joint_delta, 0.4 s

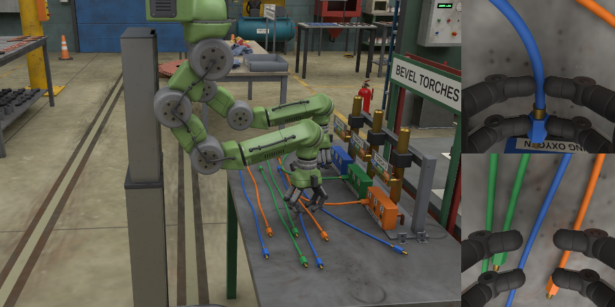R joints -3 -38 58 85 130 132 118, 377 -192 54, 2 -4 -100, 96 29 1, 22, tips 19 -19 130, 18 20 130, -18 19 130, -18 -19 130. L joints -3 2 37 65 44 -126 -39, 535 175 43, 4 0 -100, -6 100 0, 3, tips 19 11 131, 18 -9 131, -18 -13 130, -18 14 130. Torso joints 811. Base. Camera -17 -1445 738, 12 93 -36, 99 -12 1

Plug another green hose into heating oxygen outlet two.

R525465442570509478663499t500500500i500500500m500501500r500500500 L498539474473489521440497t500485489i500524482m500522485r500477484 B500500500
